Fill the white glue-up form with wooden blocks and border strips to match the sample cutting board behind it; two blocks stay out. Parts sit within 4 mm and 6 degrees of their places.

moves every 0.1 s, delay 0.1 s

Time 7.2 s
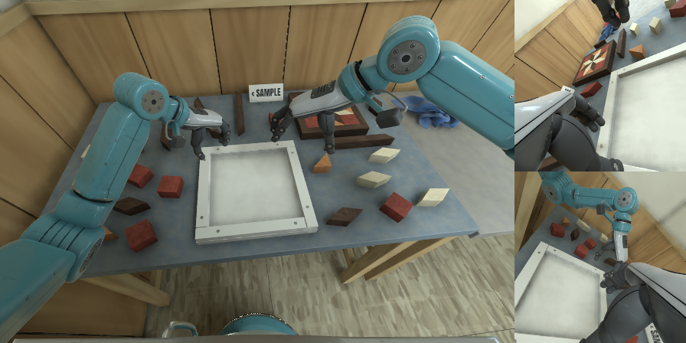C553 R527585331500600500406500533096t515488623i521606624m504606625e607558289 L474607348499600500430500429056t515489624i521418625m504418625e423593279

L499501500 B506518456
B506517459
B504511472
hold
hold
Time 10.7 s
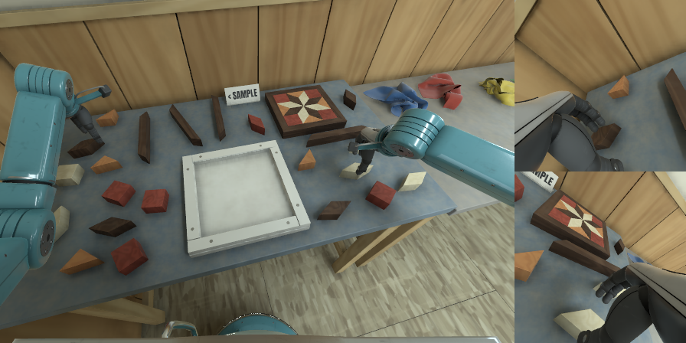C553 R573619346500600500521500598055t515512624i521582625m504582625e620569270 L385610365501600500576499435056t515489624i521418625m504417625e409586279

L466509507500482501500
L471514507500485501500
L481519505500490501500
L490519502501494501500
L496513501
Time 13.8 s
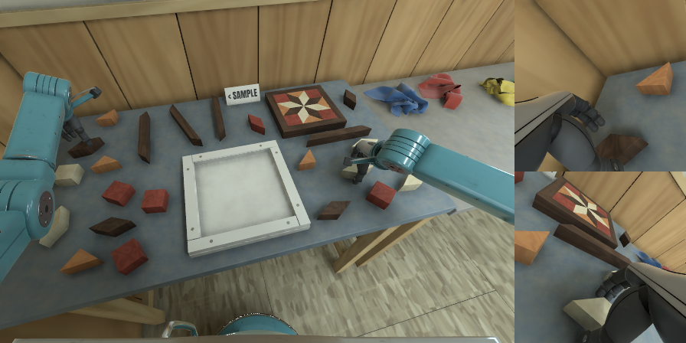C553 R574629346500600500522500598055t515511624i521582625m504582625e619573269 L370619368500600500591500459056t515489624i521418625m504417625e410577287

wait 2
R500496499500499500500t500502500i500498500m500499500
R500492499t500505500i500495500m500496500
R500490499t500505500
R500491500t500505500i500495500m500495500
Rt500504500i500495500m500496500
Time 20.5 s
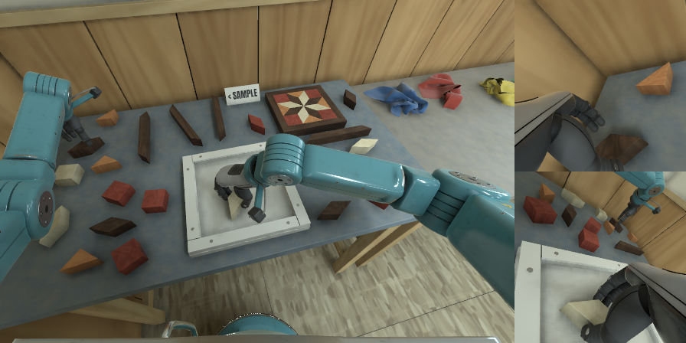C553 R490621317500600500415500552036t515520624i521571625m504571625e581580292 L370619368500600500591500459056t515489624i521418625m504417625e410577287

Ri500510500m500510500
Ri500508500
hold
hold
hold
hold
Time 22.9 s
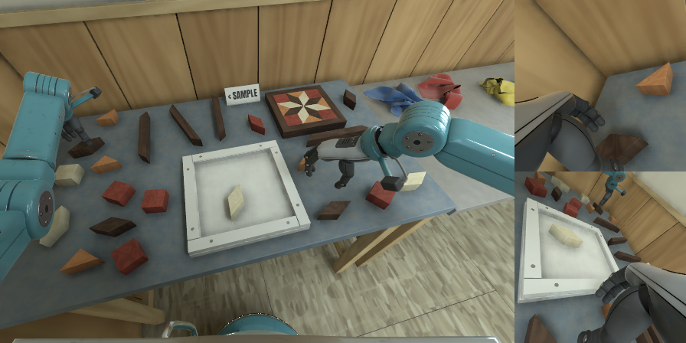C553 R546610327499600500417499556055t515511624i521582625m504582625e622564271 L370619368500600500591500459056t515489624i521418625m504417625e410577287

R553500509500502500500
R553500509
R554500509500501500500
R554500510500502499500
R553501509
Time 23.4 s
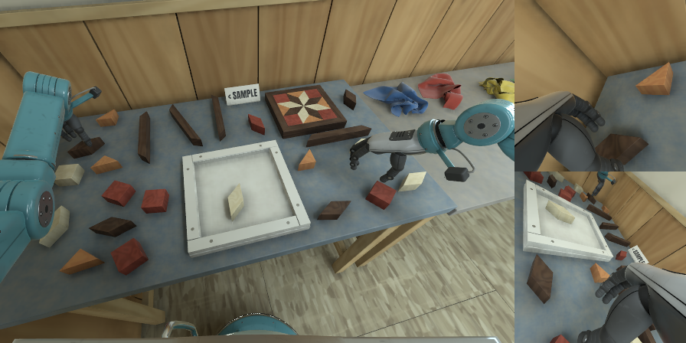C553 R575610332499600500419499559055t515511624i521582625m504582625e631557259 L370619368500600500591500459056t515489624i521418625m504417625e410577287

R553501509500501500500
R553503509500501500500
R550507508500502499500
R544513507
R532517505
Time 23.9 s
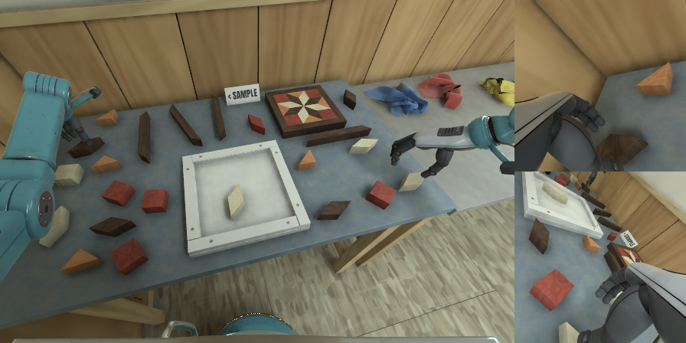C553 R602612336499600500421500561055t515511624i521582625m504582625e633555254 L370619368500600500591500459056t515489624i521418625m504417625e410577287

R518519503
R508515502
hold
R501502500500501500500
R500500500
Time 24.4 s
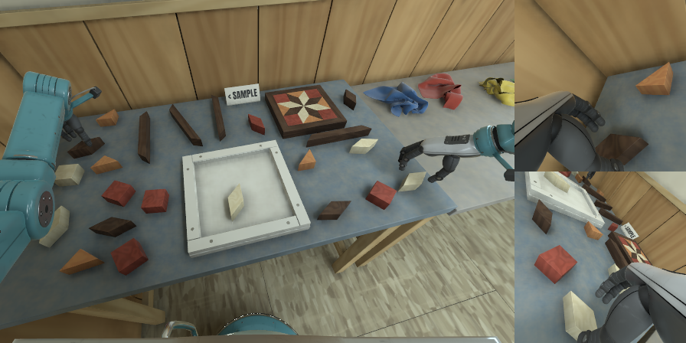C553 R609619337500600500421500561055t515511624i521582625m504582625e632558256 L370619368500600500591500459056t515489624i521418625m504417625e410577287

Re501496500
hold
hold
hold
L500501500
L501503500
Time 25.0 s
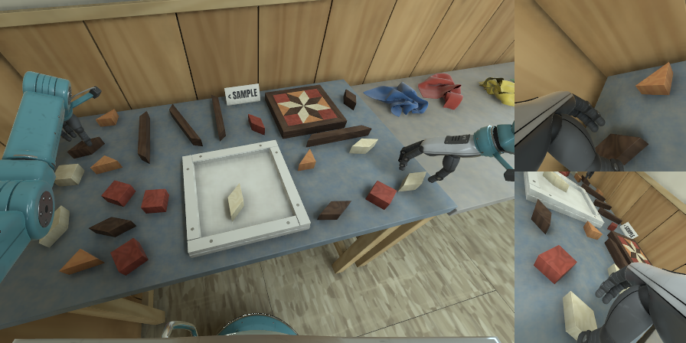C553 R609619337500600500421500562055t515511624i521582625m504582625e632556256 L370619368500600500591500459056t515489624i521418625m504417625e410577287

L501505500
L501506500
L501507500
L500506500
L500505500
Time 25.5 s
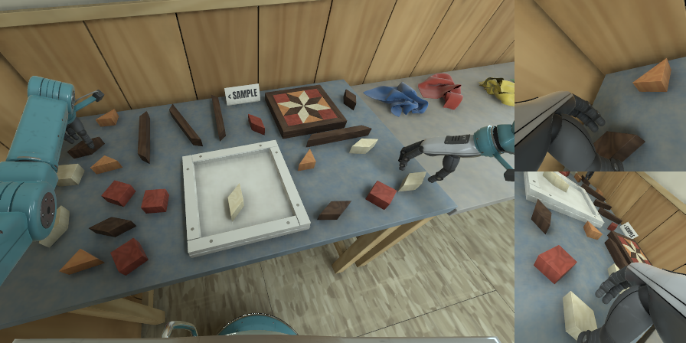C553 R609619337500600500421500562055t515511624i521582625m504582625e632556256 L370622368500600500591500459056t515489624i521418625m504417625e411577287

L500505500
L500506500
L500505500
L501505500
L501505500
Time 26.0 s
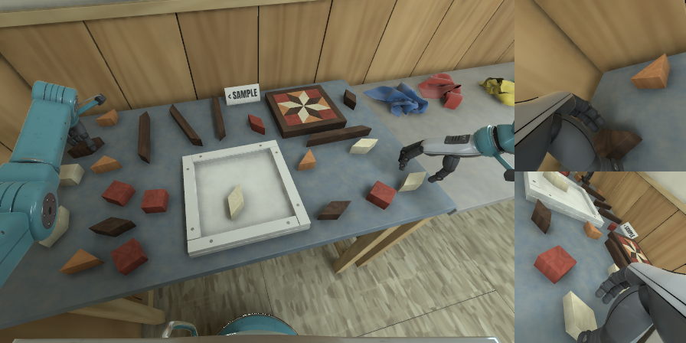C553 R609619337500600500421500562055t515511624i521582625m504582625e632556256 L370624368500600500591500459056t515489624i521418625m504417625e411578287

L500505500
L500505500
L500505500
L500505500
L500505501
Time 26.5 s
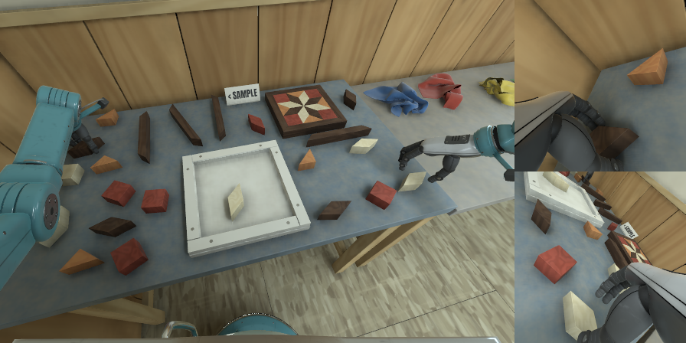C553 R609619337500600500421500562055t515511624i521582625m504582625e632556256 L370627368500600500591500459056t515489624i521418625m504417625e412578287

L500505501
L500505500
L500506499
L500500500
hold
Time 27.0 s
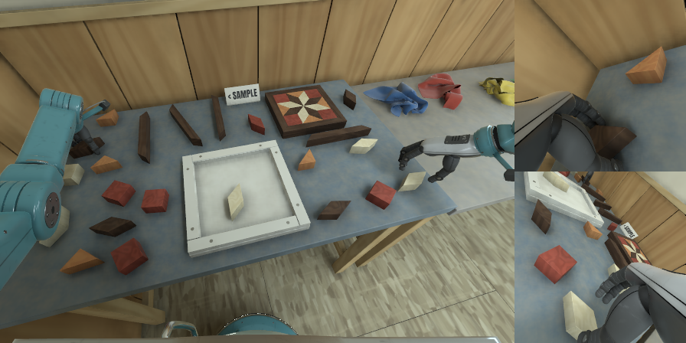C553 R609619337500600500421500562055t515511624i521582625m504582625e632556256 L370629369500600501591501459056t515489624i521418625m504418625e412578287

hold
hold
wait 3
Le495498499
Le491496498
Le489494497
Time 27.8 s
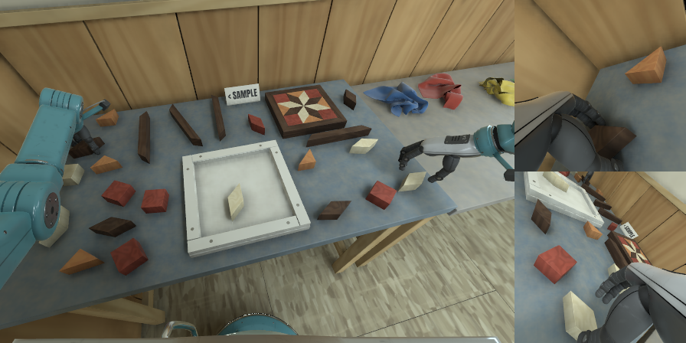C553 R609619337500600500421500562055t515511624i521582625m504582625e632556256 L370629369500600500591501459056t515489624i521418625m504418625e411577287

Le489493498
Le490493498
Le491493499
Lt499500500
hold
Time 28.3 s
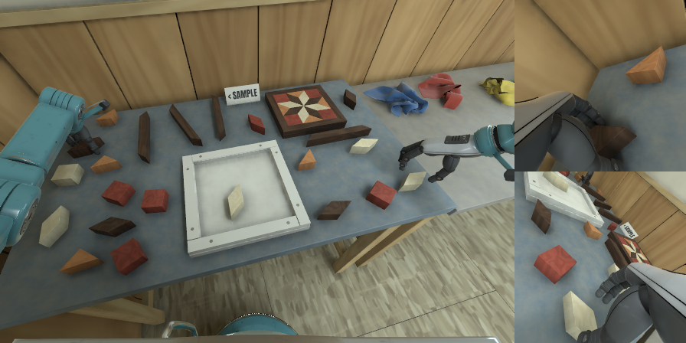C553 R609619337500600500421500562055t515511624i521582625m504582625e632556256 L370629369499600500591501459056t515489624i521418625m504417625e406574286

hold
L499496499500499500500t500494500i500505500m500505500
L499493498
L500491499i500505500m500505500e494495499
L500491500t500496500i500505500m500505500e495494500
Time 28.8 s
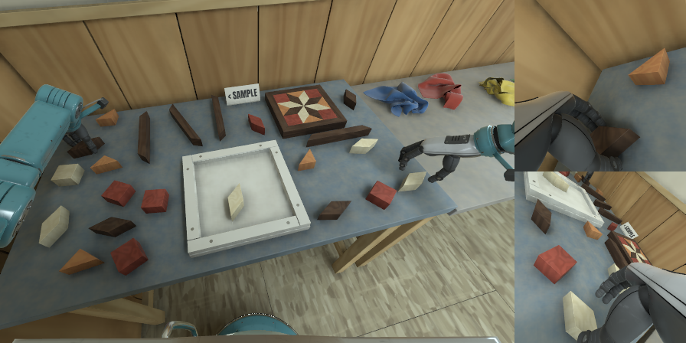C553 R609619337500600500421500562055t515511624i521582625m504582625e632556256 L370627368499600500591501460049t515485624i521422625m504421625e405574285

Lt500496500i500505500m500505500e498497501
L500498500i500505500m500505500
Lt500496500i500505500m500505500
Lt500496500i500505500m500505500
Lt500496500i500505500m500505500
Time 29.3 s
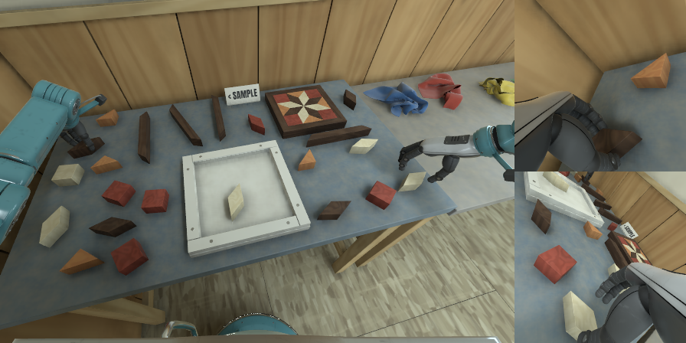C553 R609619337500600500421500562055t515511624i521582625m504582625e632557256 L370625368500600500591500460035t515480624i521429625m504429625e404573285

Lt500501500i500501500m500501500
Lt500494499i500503499m500501499
Lt501487497i500507498m500503498
Lt501483496i500509497m500504498
Lm500505499
Li499510498
L500498500t501485497m500506499
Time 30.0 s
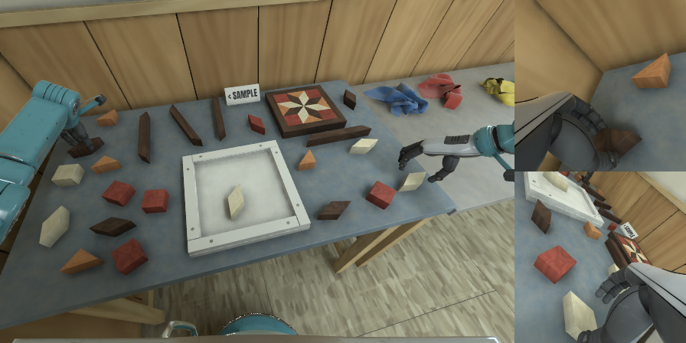C553 R609619337500600500421500562055t515511624i521582625m504582625e632557256 L370625368500600500591501460032t515478624i521431625m504430625e404573285

L500489500
L501478500
L506466498500502499500
L514461495499505499500
L529468489499511500500
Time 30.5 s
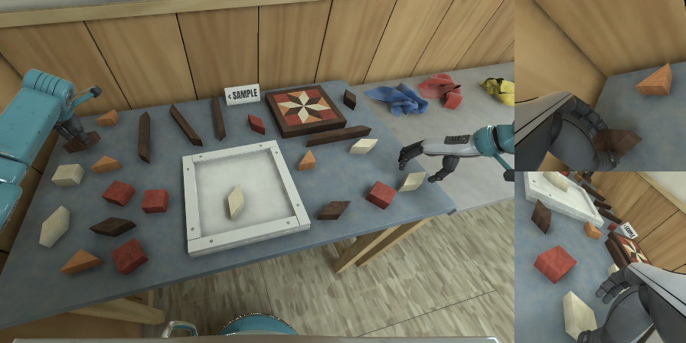C553 R609619337500600500421500562055t515511624i521582625m504582625e632557256 L371616368500600500591500458031t515478624i521431625m504431625e401571284

L544481483500517500500
L552492480500519500500
L554498480499520499500e489512481
L554500480499520499500
L554501480499520499500
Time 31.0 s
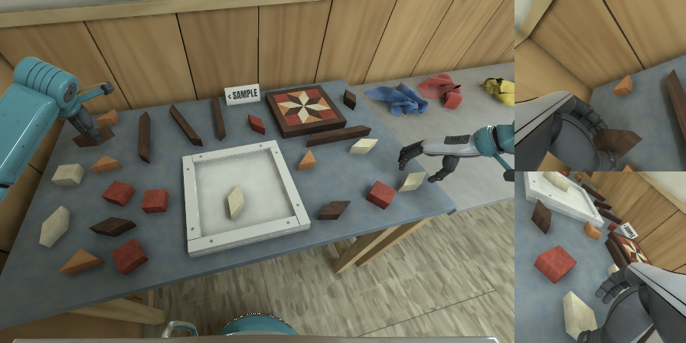C553 R609619337500600500421500562055t515511624i521582625m504582625e632557256 L393606360499600501576501435031t515478624i521431625m504431625e394577274

L555501480499520499500
L555501480499521499500
L554501480499521499500
L554501480499520499500
L555501480499520500500e507506501
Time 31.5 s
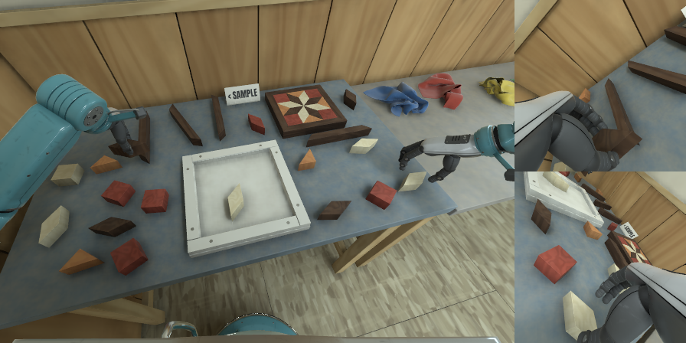C553 R609619337500600500421500562055t515511624i521582625m504582625e632556256 L421606349500600500547500412031t515478624i521431625m504431625e394582269

L554500480500520500500
L554499480500520499500
L554500480499520499500
L554500481499520499500
L553500481500520500500
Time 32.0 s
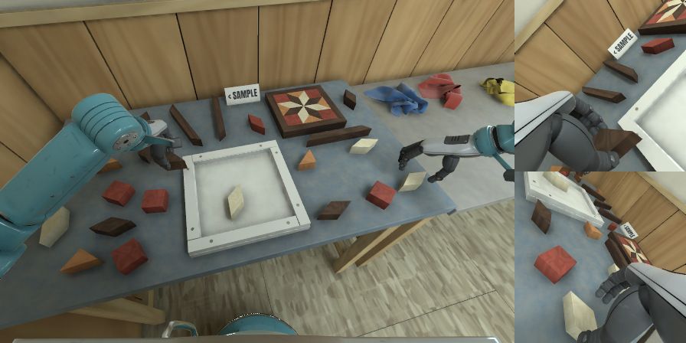C553 R609619337500600500421500562055t515511624i521582625m504582625e632557256 L450607339500600500512500401031t515478624i521431625m504431625e400586271

L553500480500520500500
L553500480500520499500
L553500481500520499500e523504513
L552500481500520500500e525502514
L549502482499518500500e526503512
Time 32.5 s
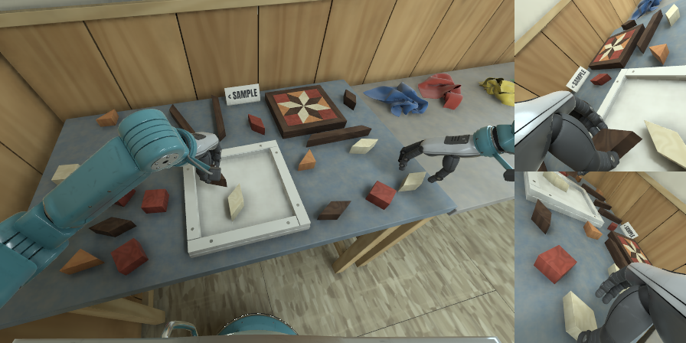C553 R609619337500600500421500562055t515511624i521582625m504582625e632557256 L478607328500600500475500403031t515478624i521431625m504431625e412589277

L545504484499516499500
L534508488500513499500
L522509492500509499500
L510506495
L503502498
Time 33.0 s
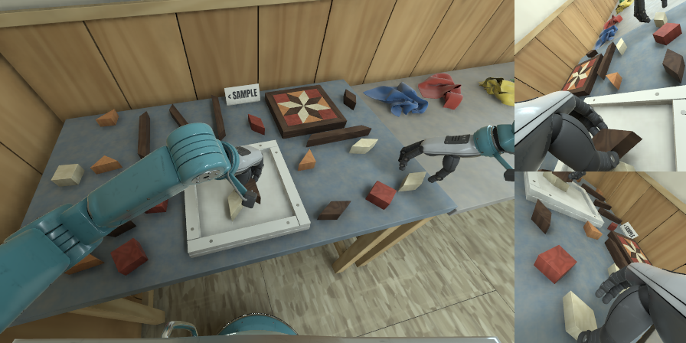C553 R609619337500600500421500562055t515511624i521582625m504582625e632556256 L499609321500600500450500413031t515478624i521431625m504431625e422591281

hold
hold
L500501500500501500500
L501502499
L501502498500501500500
L501503498500502500500
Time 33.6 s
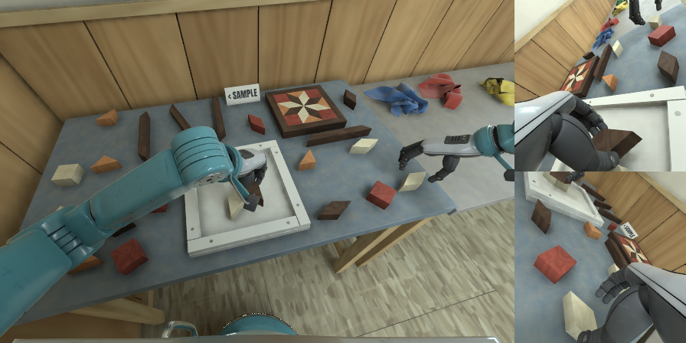C553 R609619337500600500421500562055t515511624i521582625m504582625e632556256 L500610320500600500449500414031t515478624i521431625m504431625e423592281

L501507498
L500511499
L500513500
L500514501
L500513500
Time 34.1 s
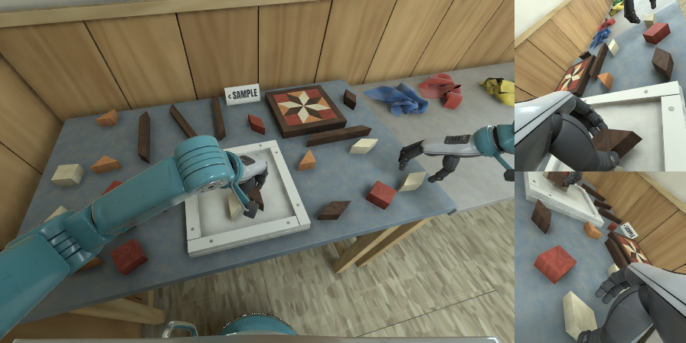C553 R609619337500600500421500562055t515511624i521582625m504582625e632556256 L500615319500600500447500415031t515478624i521431625m504431625e422593279

L499510500
L498507500
L498504501
L498502501
L498502500
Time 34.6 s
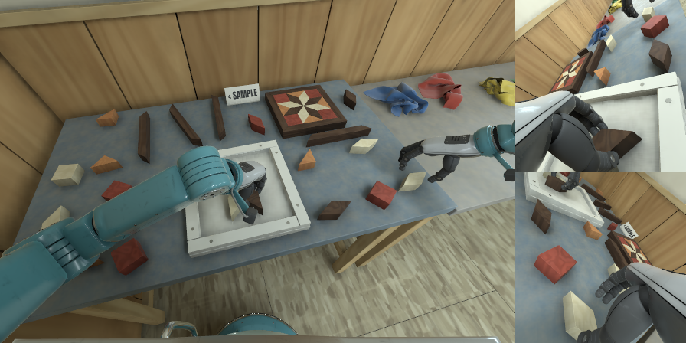C553 R609619337500600500421500562055t515511624i521582625m504582625e632556256 L500620320500600500447500415031t515478624i521431625m504431625e421595277

hold
L500501500
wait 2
R501502498
R501505497
R501509498
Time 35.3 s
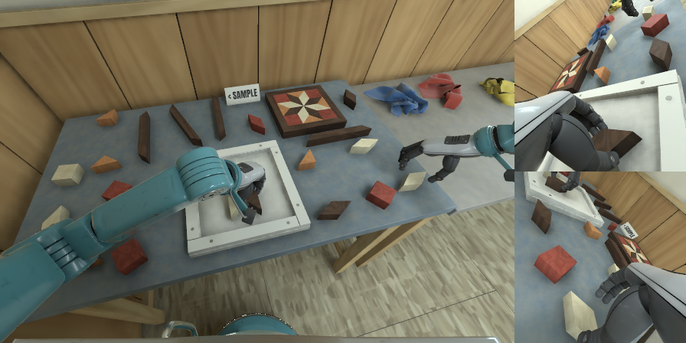C553 R610619337500600500421500562055t515511624i521582625m504582625e632556255 L499620320500600500447500415031t515478624i521432625m504431625e420595276

R500511499
R500511500
R500510500
hold
R500502500
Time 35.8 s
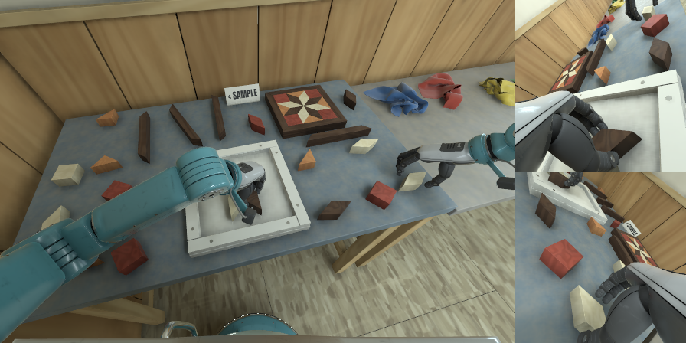C553 R610624336500600500421500562055t515511624i521582625m504582625e632558256 L499620320500600500447500415031t515478624i521432625m504431625e420595276

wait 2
Rt501504500i500497500m500497500 Lt500489498i500508498m500504499
Rt501506500i500495500m500495500 Lt500496499i500503499m500501499
Ri500495500 Lt500501500i500499500m500499500
Rt500505500i500495500m500495500 Lt500501500i500498500m500498500
Rt500504500i500495500m500495500 Lt500501500i500498500m500498500
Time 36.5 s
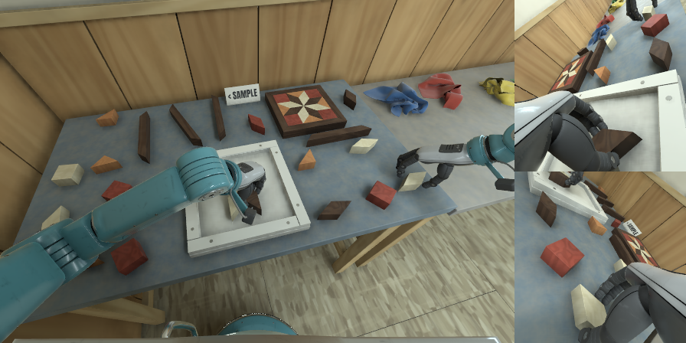C553 R610625336500600500421500562047t515516624i521578625m504578625e632559256 L499620320500600500447500415033t515479624i521431625m504431625e420595276

Ri500495500m500495500 L500499500t500502500i500497500m500497500
Rt500504500i500495500m500495500 L500491500t500505500i500493500m500493500
Ri500495500m500495500 L498481501t500510500i500489500m500489500
Rt500504500i500495500m500495500 L488477507500502500500t500507500
Rt500499500i500499500m500495500 L477478514500504500500
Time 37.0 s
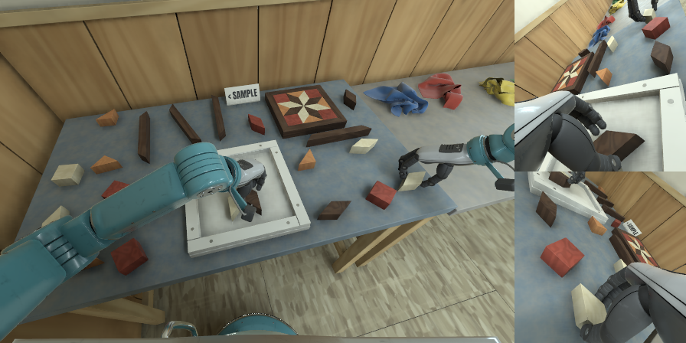C553 R610625336500600500421500562035t515521624i521571626m504571625e632559256 L499616320500600500447500415047t515485624i521423625m504423625e421594278

Rm500495500 L465484520500506500500
Rt500501500i500498500m501500500 L458490524500508500500
Rt500509499i500494499m500500499 L455495526500508500500
Rt501514498i500491498m500499499 L455497526500508500500
Rm500497499 L455497527500508500500
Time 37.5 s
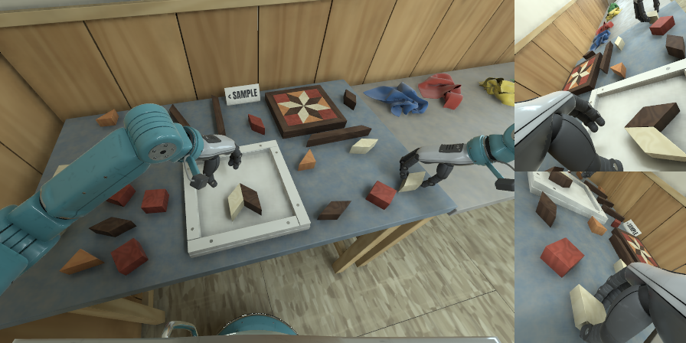C553 R610625336500600500421500562032t515521625i521569626m504567625e632559256 L481609330500600500438500422056t515489624i521418625m504418625e406586277

R500498500i499491498m500496499 L455497527500508500500
R500490500 L455498526500508500500
R499479500 L456498525500508500500
R496468500500501500500t501512498i500491498 L459497523500507500500
R490463499500502500500 L464498520500506501500
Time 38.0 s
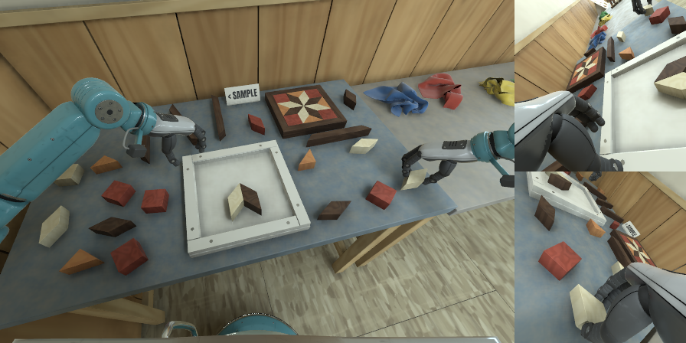C553 R610621336500600500421500562030t515522625i521568626m504566625e633557255 L457608344500600500427500432056t515489624i521418625m504418625e395577275

R475468498500504500500 L472499516501505501500
R459478497500507500500 L480499511500504500500
R449488496500509500500t502514497i499490498 L489499506500502500500
R446495495500510501500t502515496i499489497
R446499495500510501500t502517496i499488497m500496499
